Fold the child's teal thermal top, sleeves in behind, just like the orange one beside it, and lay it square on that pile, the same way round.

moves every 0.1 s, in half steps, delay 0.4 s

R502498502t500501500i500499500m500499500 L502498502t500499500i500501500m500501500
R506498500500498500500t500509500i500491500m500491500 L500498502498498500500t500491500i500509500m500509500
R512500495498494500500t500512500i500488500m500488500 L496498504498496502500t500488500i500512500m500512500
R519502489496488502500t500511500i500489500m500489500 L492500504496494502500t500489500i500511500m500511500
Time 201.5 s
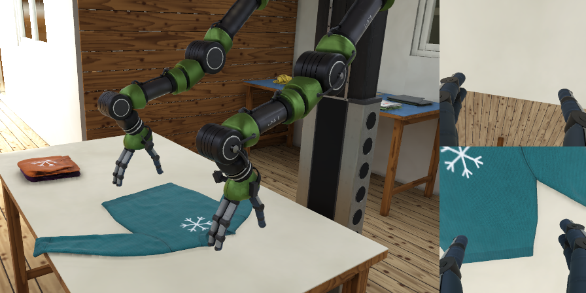C517 R444615542500600500425500434126t500425646i512574647m488574647e491529585 L517615460500600500575500566126t500575645i512426647m488426647e565529502

R523504487496484502500t500510499i500490499m500490499 L490500505494492502500t500489500i500511500m500511500
R525506484496482502500t500511500i500489500m500489500 L488502505494490502500t500489500i500511500m500511500
R529508482496480502500t500511500i500489500m500489500 L486502505492488504500t500489500i500511500m500511500
R533508480496478502500t500512500i500488500m500488500 L484502507492486504500t500489500i500511500m500511500
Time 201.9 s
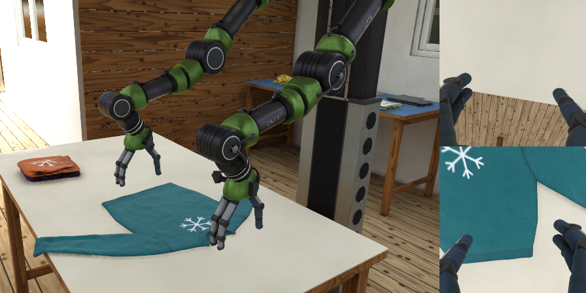C517 R444615542500600500427500432111t500435646i512563647m488563647e492529585 L516615460500600499574501567112t500565646i512436647m488436647e565528502

R535506478496476502500t500511500i500489500m500489500 L482502507492484504500t500489500i500511500m500511500
R539508478496474502500t500511500i500489500m500489500 L483502509492484504500t500489500i500511500m500511500
R543508477494472502500t500503500i500497500m500497500 L481502509492482504500t500498500i500502500m500502500
R547508477494470502500t500512498i500491499m500491499 L479502509492482504500t500489498i500509499m500509499
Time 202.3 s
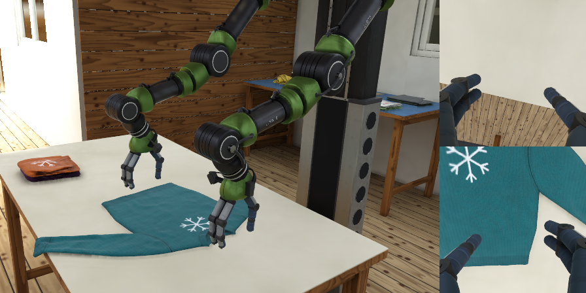C517 R449617538499600497435497424083t500449646i512549647m488549647e496532584 L513616460498600495569505572084t500551646i512450647m488450647e565529504

R549508477494468502500t500503500i500498500m500498500 L477502509492480506500t500498500i500501500m500501500
R551508477494466502500t500512498i500490499m500490499 L477502511492478506500t500488498i500509499m500509499
R553510479496466502500t500498500i500501500m500501500 L477502513492476506500t500501500i500501500m500501500
R557508478496464502500i500501500m500501500 L477502515492474506500
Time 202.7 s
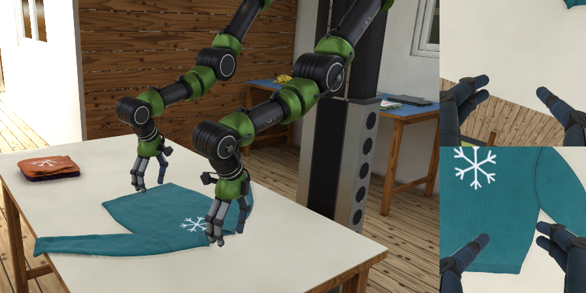C517 R456619534498600494449494414064t500459646i512540647m488540647e502535584 L510617461496599490561510579066t500542646i512459647m488459647e564530505

R561508480496462502500t500495501 L475500516492474506500t500504501
R563506484496460500500 L475500518492474506500
R563506486496460500500 L475500518494472506500
R565504488496460502500 L475500520496470506500
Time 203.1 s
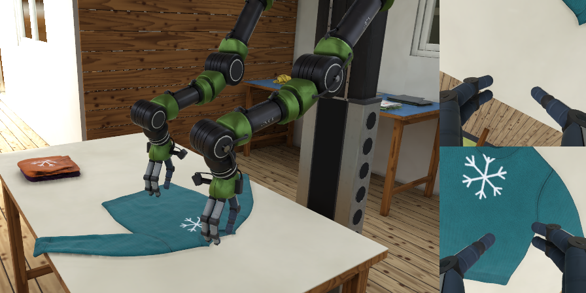C517 R464620529498600491467491406055t500464645i512536646m488536646e509538585 L505617463495599485549515586056t500537645i512464646m488464646e564531507

R567504490496460502500 L475500522496470506500
R568504492498458502500 L473500524498470506500
R566502496498458502500 L476498526498470506500
R566502500500456502500 L476498528500468506500
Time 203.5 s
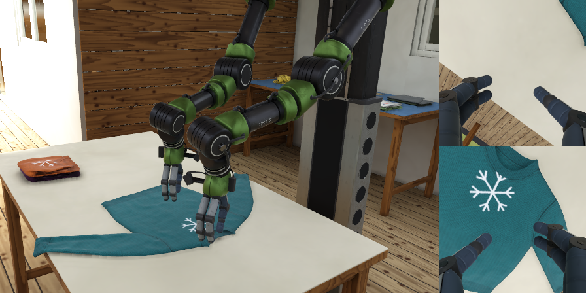C517 R475622526500599489489489401059t500461645i512537646m488537646e516542587 L501618465494598481534520592059t500539646i512463646m488463646e564532509

R566500502500458502500 L476498530500468506500
R566498504500458502500 L478498531502468504500
R567498508500458502500 L478498531502468504500
R563496510500458502500 L478496531504468506500
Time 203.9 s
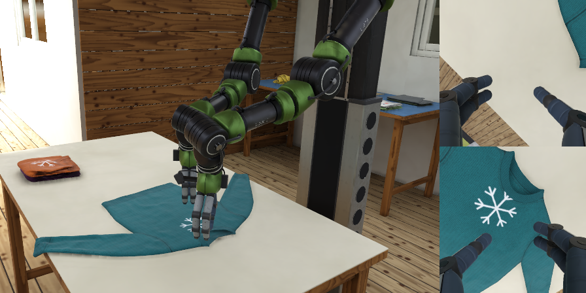C517 R484622525501599488511488401059t500461645i512537646m488537646e522545590 L497618469495598479519522596059t500539646i512463646m488463646e564533511

R561494514502460502500 L480496533504468506500
R559494516502460502500 L480496533506470504500
R557492516502460502500 L480496535506470504500
R553492519502462504500 L482496535508470503500
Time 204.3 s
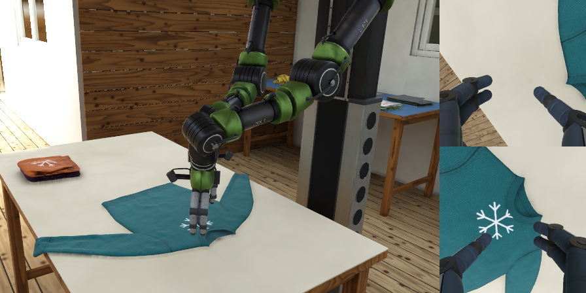C517 R495622525503599489535489407059t500461645i512537646m488537646e528548595 L493618473497598479500521598059t500539646i512463646m488463646e564534513

R549492521504464504500 L482496535508470503500
R545490521504466504500 L484496535508472503500
R546490523504466502500 L484494533508474503500
R541488521504468504500 L484494533510476503500
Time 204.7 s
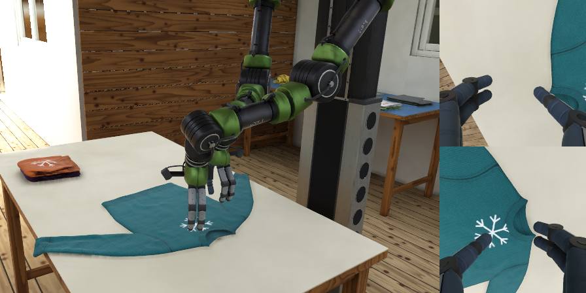C517 R505621528504600491556490418059t500461645i512537646m488537646e533551600 L489618479498598482482517597059t500539646i512463646m488463646e564535515

R538490524504470504500 L486494533510476501500
R533490522504472504500 L488494533510478501500
R531490522504474504500 L488494531510478501500
R527488520502476504500 L488494529508480501500
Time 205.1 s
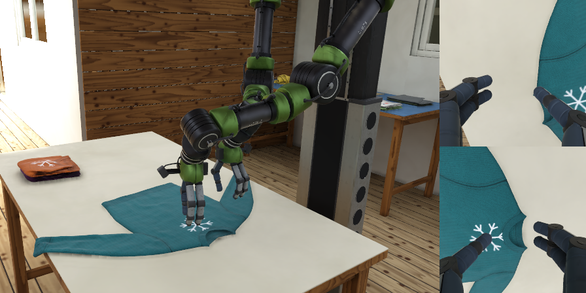C517 R514619531503600495573494432059t500461645i512537646m488537646e538553608 L486617485499599487464511593059t500539646i512463646m488463646e565537518

R525490520502478502500 L490494527508482501500
R523490519502480502500 L492494527508484501500
R521490519504482502500 L492494525508486501500
R519490515502484504500 L491494523508488500500
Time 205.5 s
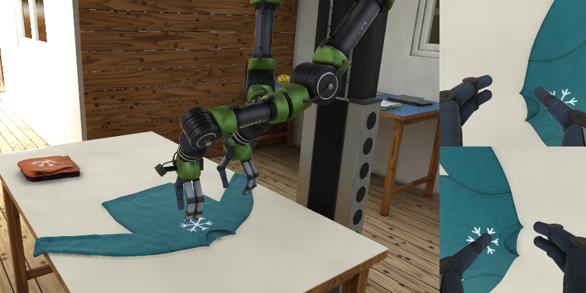C517 R518618535502600497582497443059t500461645i512537646m488537646e539554611 L484616490500600492454507588059t500539646i512463646m488463646e565537519

R517492513502486502500 L493496518506490500500
R515494511502490502500 L495496514504492500500
hold
R504496504500498500500
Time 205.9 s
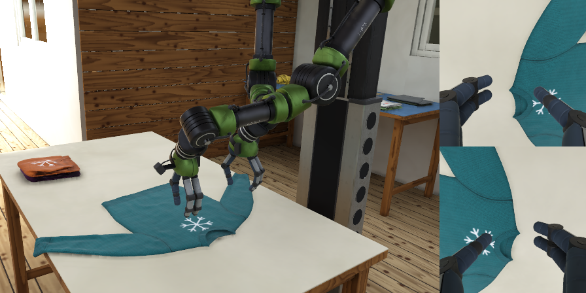C517 R522616538500600499589499454059t500461645i512537646m488537646e541555616 L482616495500600498445502583059t500539646i512463646m488463646e566538521

R502498500
hold
R502500500
hold
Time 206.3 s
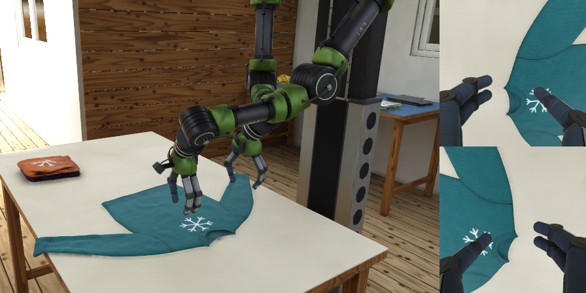C517 R524615539500600500591500458059t500461645i512537646m488537646e541555618 L481615496500600500442501581059t500539646i512463646m488463646e566538521

hold
L504498502
R504498504 L504496502
hold
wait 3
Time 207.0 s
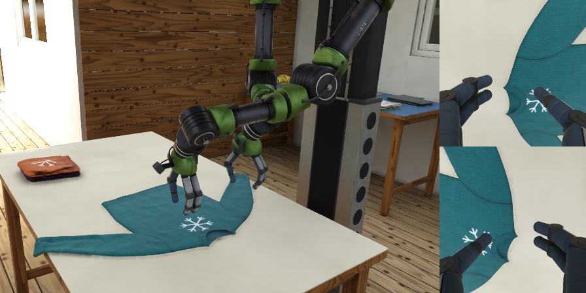C517 R524616539500600500591500458059t500461645i512537646m488537646e541555618 L481615496500600500442500581059t500539646i512463646m488463646e566538521

R500504502 L502504502
R500516502e500516498 L502516502e498514498
R500532502e500534498 L500532502e498532498
R502550500e500550498 L500548502e498548498
R502562500e500554496 L500562502e496552496
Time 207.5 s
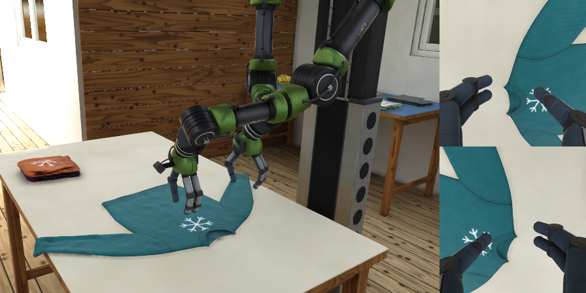C517 R524615539500600500591500458059t500461645i512537646m488537646e541555618 L481615496500600500442501581059t500539646i512463646m488463646e566538521

R502564500e500554496 L502564502e496552496
R500558502e500554498 L502558502e498552498
R500554502e500554498 L502552502e498552498
R502552502e500554498 L502550502e498552498
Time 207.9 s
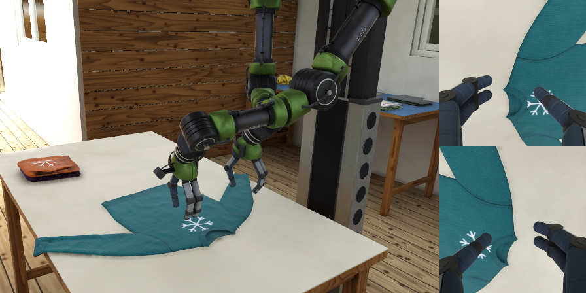C517 R524622539500600500591500458059t500461645i512537646m488537646e541562618 L481621496500600500442501581059t500539646i512463646m488463646e566545521

R502552502e500554498 L502552502e498552498
R502552502e500554498 L500552502e498552498
R500546502e500554498 L500546500e500554498
R500532502e500546500 L500530500e502546500
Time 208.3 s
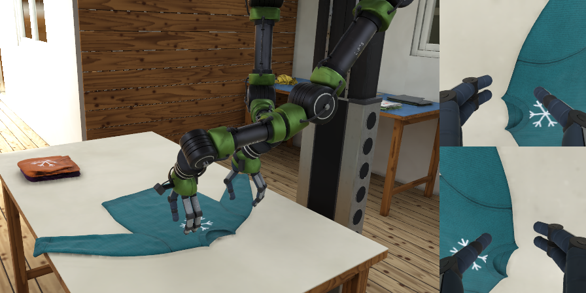C517 R524632539500600500591500458059t500461645i512537646m488537646e541571618 L481632496500600500442500581059t500539646i512463646m488463646e566554521

L502514502
hold
hold
L502500502
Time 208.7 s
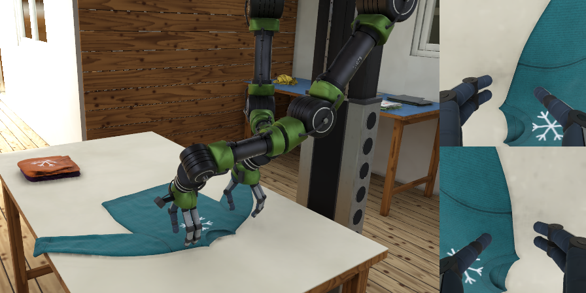C517 R524641539500600500591500458059t500461645i512537646m488537646e541580618 L481640496500600499442500581059t500539646i512463646m488463646e566563521

hold
R502500500
hold
R502502500 L500502502
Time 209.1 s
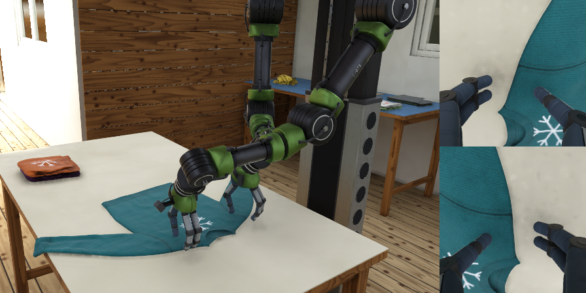C517 R524642539500600500591500458059t500461645i512537646m488537646e541581618 L481641497500600499442501581059t500539646i512463646m488463646e566565521

R500504502 L500504502
R498508502 L500508502
R496510502500498500500 L500510502502500502500
R496512502 L498512502
R496514502 L498514502
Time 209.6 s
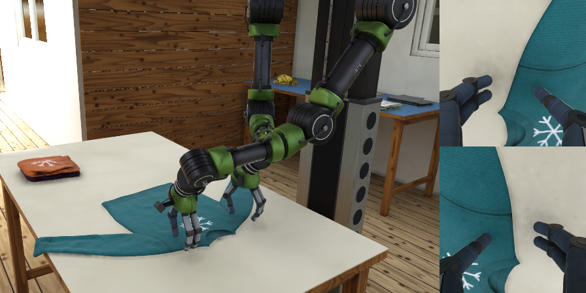C517 R524642539500600500591500458059t500461645i512537646m488537646e541581618 L481642496500600500442501581059t500539646i512463646m488463646e566565521

R498512502 L498512502
R498510502 L500510504
hold
hold
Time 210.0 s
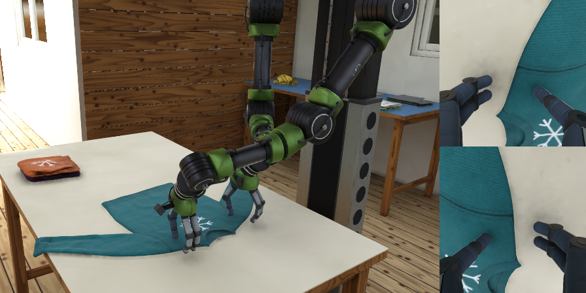C517 R524644539500600500591500459059t500461645i512537646m488537646e541581618 L481644497500600500442499581059t500539646i512463646m488463646e565564521

hold
R502500502
R502502502 L502502500
R502504502 L502504500
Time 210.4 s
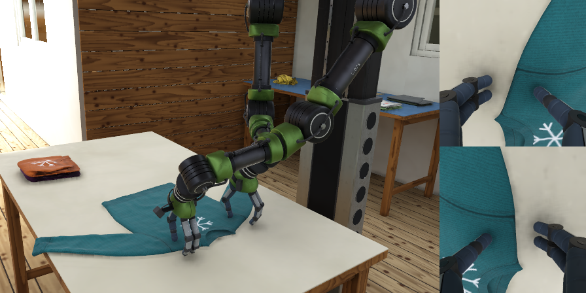C517 R523645539500600500591500459059t500461645i512537646m488537646e541581618 L480645497500600501442499581059t500539646i512463646m488463646e564563520

R500506502 L502506500
R500506502 L500506502
R500506500 L500506502
R502506500 L500506502
R502506500 L502506502
R502506502
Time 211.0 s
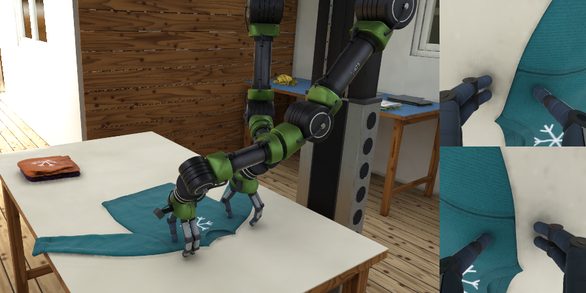C517 R523646539500600500591500459059t500461645i512537646m488537646e541581618 L480646497500600501442499581059t500539646i512463646m488463646e564563520

hold
R500506502 Li500499500m500499500
Lt500501500
hold
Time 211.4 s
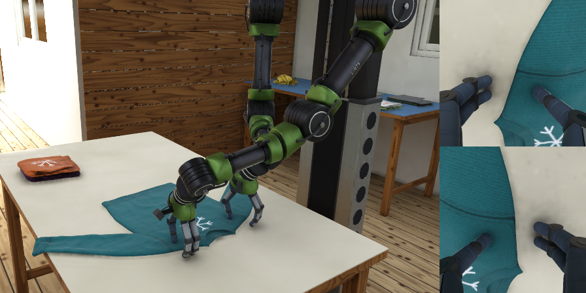C517 R523647539500600500591500459059t500461645i512537646m488537646e541581618 L480647497499600501442499581058t500538645i512463646m488463646e563562520

R500504502
hold
Lm500499501
hold
Li500498501m500498501
Li500499501
hold
Lt500501501
Rt500505500i500495500m500495500 Lt500495500i500505500m500505500
hold
Ri500495500m500495500 L502504502t500495500
Rt500505500i500495500m500495500 Lt500495500i500505500m500505500
Ri500495500m500495500 Lt500495500i500505500m500505500
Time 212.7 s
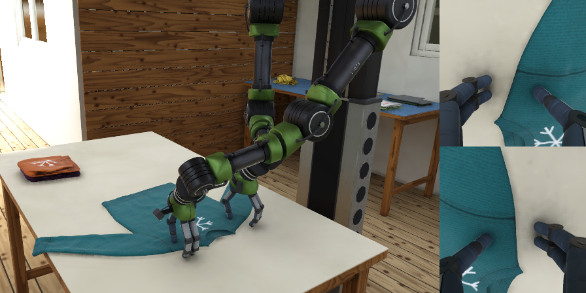C517 R523647539499600500591501459058t500462645i512537646m488537646e541581618 L480647497499600500442499581059t500538646i512462647m488463647e563562520

Rt500505500i500495500m500495500 L504504502t500495500i500505500m500505500
Ri500495500m500495500 Lt500495500i500505500m500505500
Rt500504500i500495500m500495500 Lt500495500i500505500m500505500
Rt500504500i500495500m500495500 Lt500495500i500506500m500505500
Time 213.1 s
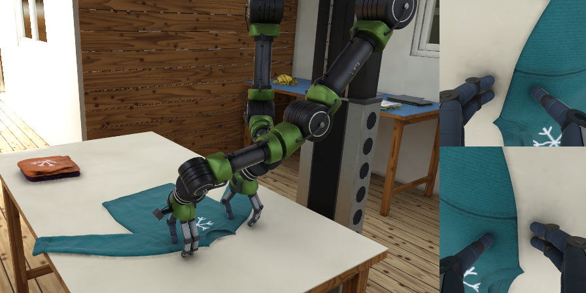C517 R523647539499600500591501459048t500465645i512531647m488531647e541581618 L480647497499600501442499581049t500533645i512467647m488468647e563562520

Rt500504500i500495500m500495500 Lt500495500i500506500m500505500
Rt500504500i500495500m500495500 Lt500495500i500506500m500505500
Rt500504500i500495500m500495500 Lt500495500i500506500m500505500
Rt500504500i500495500m500495500 Lt500495500i500506500m500505500
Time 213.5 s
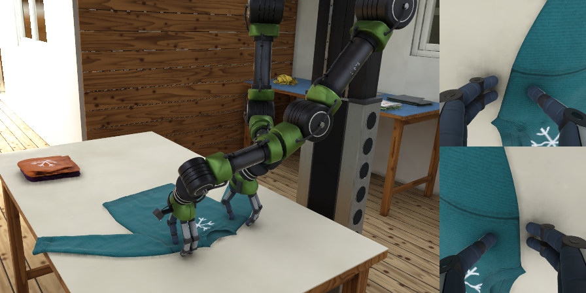C517 R523647539499600500591501459040t500468645i512525646m488525647e541581618 L480647497499600501442499581039t500529645i512473647m488473647e563562520

Ri500495500m500495500 Lt500495500i500506500m500505500
Rt500499500i500495500m500495500 Lt500496500i500506500m500505500
Ri500495500m500495500 Lt500496500i500506500m500505500
Ri500495500m500495500 Lt500496500i500506500m500505500
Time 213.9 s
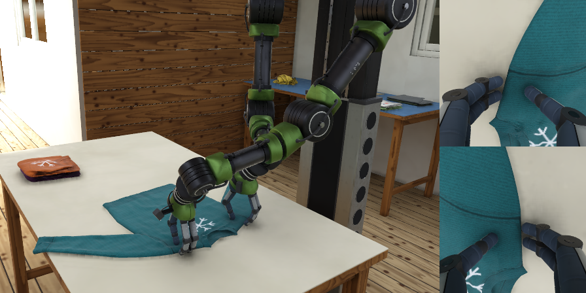C517 R523647539499600500591501459031t500471645i512520646m488519647e541581618 L480647497499600501442499581028t500525645i512480647m488479647e563562520

Ri500495500m500495500 Lt500496501i500506500m500505500
R502504502i500495500m500495500 Lt500496501i500506500m500506500
Rt500499501i500495500m500495500 Lt500495500i500506500m500506500
Ri500495500m500495500 L504506500t500494500i500506500m500506500
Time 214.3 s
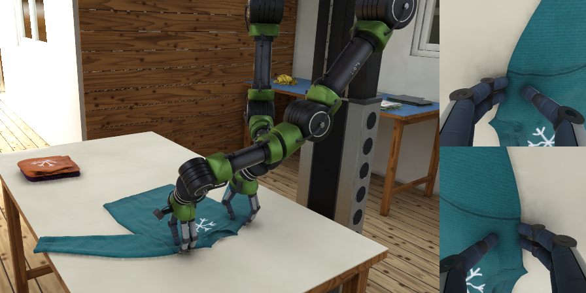C517 R523647539499600500591501459026t500471645i512514647m488514647e541581618 L480647497499600501442499581018t500521645i512486647m488485647e563562520

Ri500495500m500495500 Lt500494500i500506500m500506500
Ri500495500m500495500 Lt500497500i500506500m500506500
Ri500495500m500495500 Lt500501500i500506499m500507499
Ri500495500m500494500 L504504500t500499500i500502499m500504499
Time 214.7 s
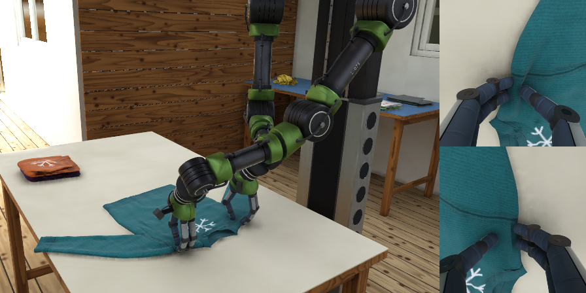C517 R523647539499600500591501459021t500470645i512509647m488508647e541581618 L480647497499600501442499581008t500516646i512493647m488491647e563562520

Rt500504500i500497499m500497499 Lt500490496i500507496m500507496
Rt500514497i500491495m500491495 Lt500481492i500513493m500513493
Rt500523492i500485491m500485491 L504506500t500475487i500518489m500517490
Rt500524491i500484491m500484491 Li500518490
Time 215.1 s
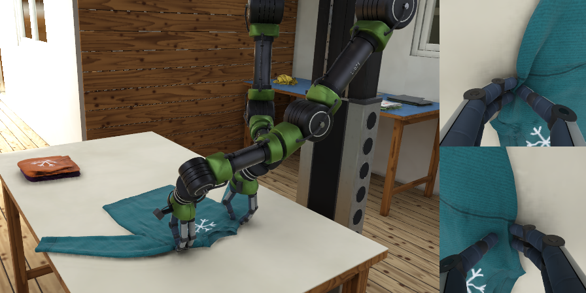C517 R523647539499600500591501459015t500470645i512503647m488503647e541581618 L480647497499600501442499581001t500515645i512498647m488496647e563562520

R502504502i500488494m500487493
Rt500516494 Lt500478489
hold
R502504502i500489494
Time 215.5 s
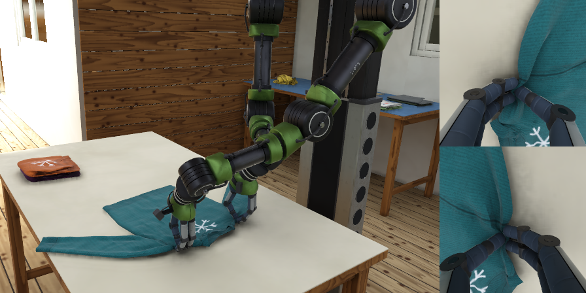C517 R523647539500600500591500459000t500482642i512494642m488495643e541581618 L480647497499600501442499581000t500511644i512499646m488498646e563562520

Rm500487493
hold
hold
Rt500517493 L502506502
hold
L502504500
hold
R500506502
hold
R502504502
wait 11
R498500504 L502500502498498500500
R496492506500498500500 L500494504498496500500
R495486508498496502500 L498486506498496502500
R495478508 L497478508498496502500
R495474510498496502500 L497474510496494502500
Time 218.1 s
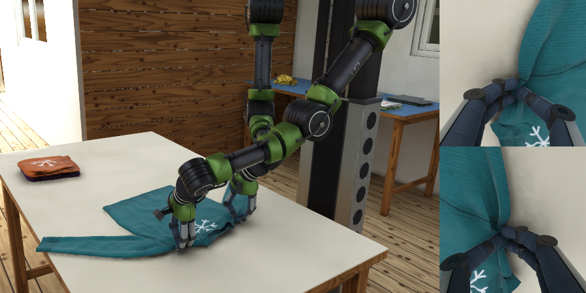C517 R523647539500600500591500459000t500481643i512493643m488495644e541581618 L480647497499600501442499581000t500511644i512499646m488498646e563562520

R493472512498494502500 L497472510496494502500
R491470513496494504500 L495470508496494504500t500479489
R489468511496494504500 L495468508496494504500
R489464511496492504500 L495464508496492504500
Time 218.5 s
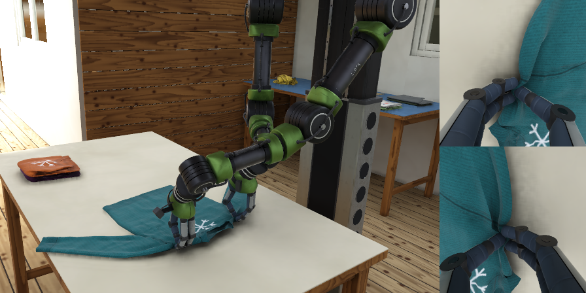C517 R522646540499600499592501461000t500481643i512493643m488495644e541582620 L480645497499600500440499580000t500511644i512499646m488498646e565564521

R489462513498492504500 L493462508496492504500
R487460513498492504500 L495460510496492504500
R487458515496492504500 L495458508496490504500
R485456515496492504500 L496454506496490504500
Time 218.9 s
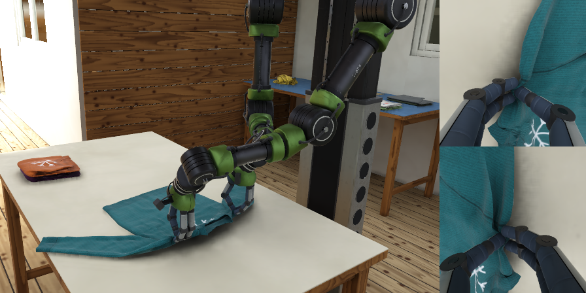C517 R520640542497600497593502464000t500481643i512493643m488495644e541582624 L479640499497600498437500578000t500511644i512499646m488498646e568567524

R483452515496490506500 L498452506496490504500
R481450515496488506500 L500450504496490504500
R479448515496486506500 L500448502496488506500
R477446515497486508500 L502448500496484506500
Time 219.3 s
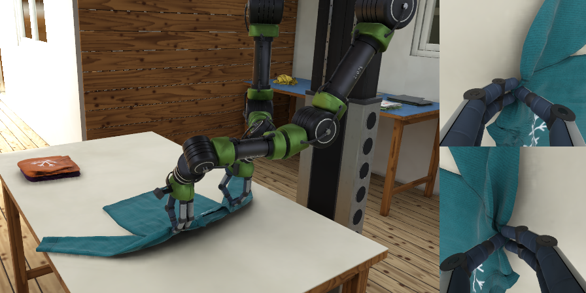C517 R518634544495600496595503468000t500481643i512493643m488495644e541582627 L477634500495600495434500575000t500511644i512499646m488498646e570568526

R473444518499484508500 L502446500497482508500
R469444520499482510500 L504442498497480508500
R467444520499482508500 L506444496499482508500
R477460515498486506500 L504458498498486506500
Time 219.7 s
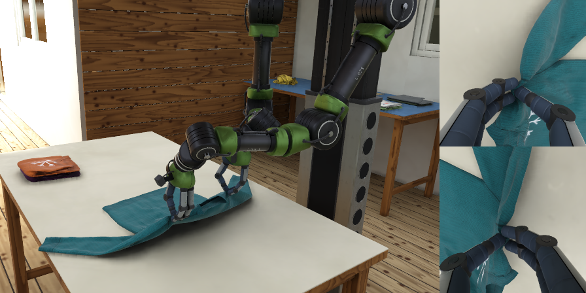C517 R514625546492599493597506475000t500481642i512493643m488495644e541582632 L477625500492599493429499570000t500511644i512499646m488498646e573571528

hold
L502492500
hold
hold
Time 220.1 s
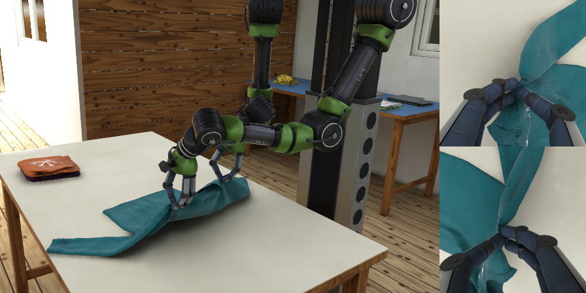C517 R509616549488599491598510485000t500481642i512493643m488495644e542582636 L477616500488599490421497562000t500511644i512499646m488498646e576572529

hold
hold
hold
hold
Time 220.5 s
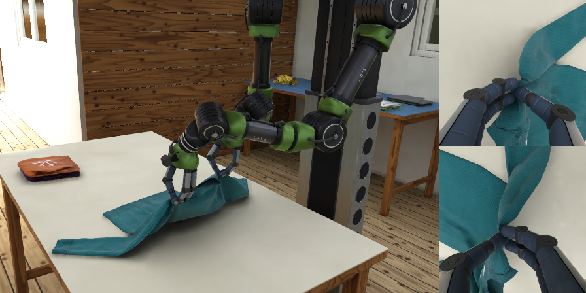C517 R508614550488599490599511487000t500481642i512493643m488495644e542582636 L477614500488599489420496560000t500511644i512499646m488498646e577572530

hold
R488476505498494504500 L504476496500494504500
R475452512497488508500 L505452492498488506500
R465436516497482510500 L507434490499482510500
R461432518497480510500 L509432489499480510500
R459432515497478510500 L511432489499478510500
R459434513497478510500 L511432487497478510500
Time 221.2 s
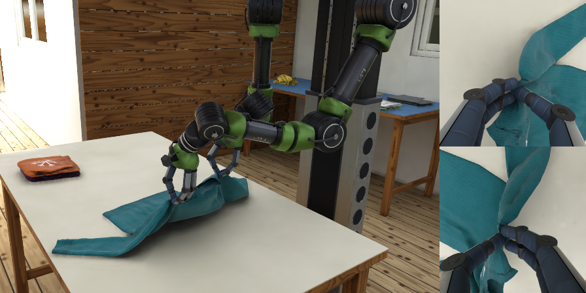C517 R508613550487599490599511488000t500481642i512493643m488495644e542582636 L477614499487599489420496560000t500511644i512499646m488498646e577573530

R460434506497478512500 L511434485497478508500
R462434504497478512500 L511434485497478508500
R468432498497478512500 L513432487497478510500
R472432496499478510500i500489494 L515432487497478510500
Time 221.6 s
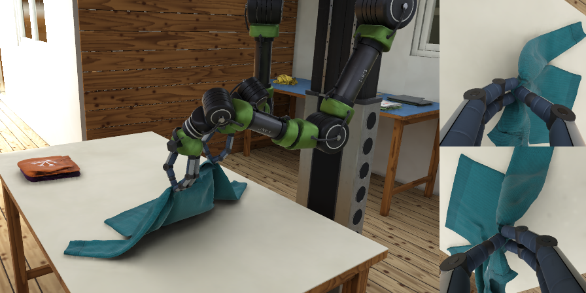C517 R500601553483598486599517500000t500482642i512493643m488495644e543581639 L479601497483598487413491549000t500511644i512499646m488498646e579574530

R477432489499482508500 L515432489499478508500
R479432485500484506500 L515434487500480506500
R481434483500488506500t500517493 L517434487502480506500
R481434481500488506500 L519434487504480506500
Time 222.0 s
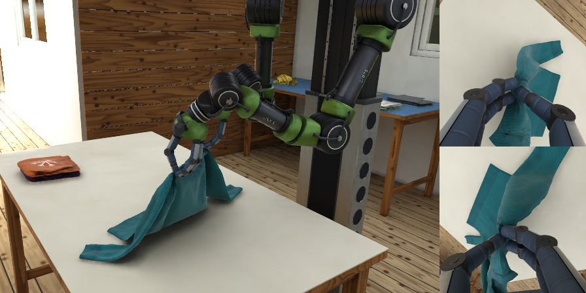C517 R494591553479596482597523511000t500482642i512493643m488495644e544581639 L480591495480596483409488539000t500511644i512499646m488498646e580574530

R481436481502488506500 L521434487504480506500
R479436481502488504500 L521436489504480506500
R479436481502488504500 L523436489502480506500
R479438481502488504500 L525438488502482506500
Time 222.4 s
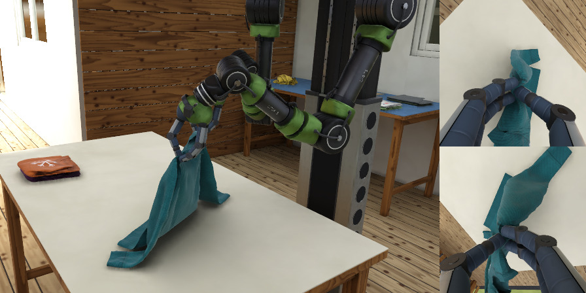C517 R490580551478595480594526521000t500482642i512493643m488495644e542582632 L482580493478595480405484528000t500511644i512499646m488498646e579574530

R479440479500490504500 L525440488502482506500
R481442479500490504500 L525442488502482504500
R481442479500490504500 L525442488502482504500
R481444481502490504500 L527442488502484504500
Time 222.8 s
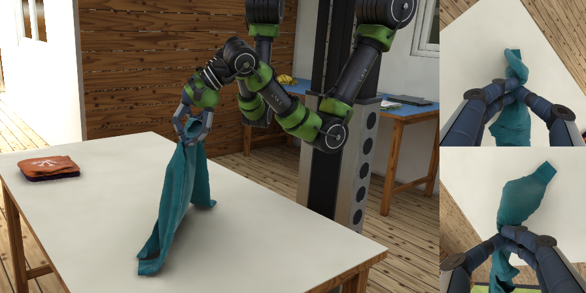C517 R486570547477595480592529527000t500482643i512493643m488495644e538582621 L485570490477595480403480516000t500511644i512499646m488498646e577573528

R481446481502490504500 L527446490504484504500
R481448481502490504500 L527448490504484504500
R481450481500490504500 L527450490502484504500
R483450481500492504500 L527452490502486504500
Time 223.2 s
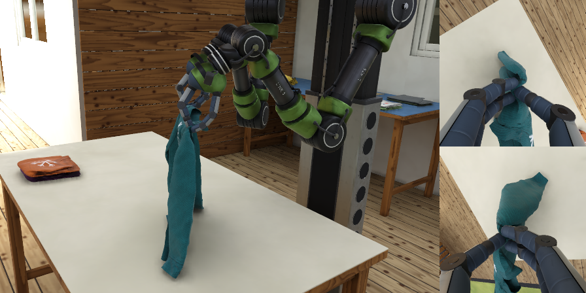C517 R482559543476595479589530534000t500482642i512493643m488495644e532579608 L490559488476595479403476504000t500511644i512499646m488498646e575571526

R483454481500492504500 L526454492502486504500
R485456483500492504500 L526456492502488504500
R485458485500492502500 L524460493502488504500
R485460485500494502500 L524462493502488504500
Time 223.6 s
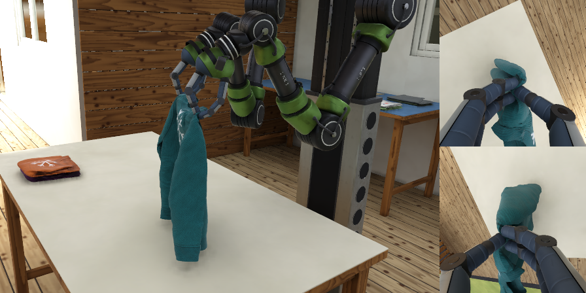C517 R478550540475594478586532539000t500482642i512493643m488495644e527576599 L494550486476595479404474495000t500511644i512499646m488498646e572569524

R487464485502494502500 L522464493502490504500
R487466487500494502500 L522466493502490502500
R489470489500494502500 L520470495500490502500
R489472489500496502500 L518470495500492502500
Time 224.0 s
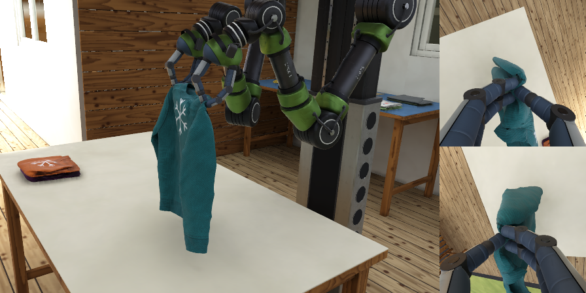C517 R475543537475594477584533543000t500482642i512493643m488495644e522572591 L498543484475594478405472488000t500511644i512499646m488498646e570567521

R491474491500496502500 L516474497500492502500
R494476492500496502500 L516478497502494502500
R496484496
L506490500
